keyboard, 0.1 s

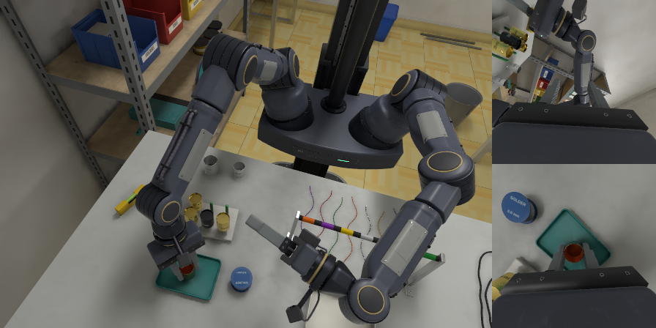R -113 742 263, 16 96 -23, -82 0 -57, 33. L 38 531 276, -80 -8 59, -18 -91 -37, 54. Camera 775, 3 78 62, 100 -4 0

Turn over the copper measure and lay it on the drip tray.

R> f1 x10
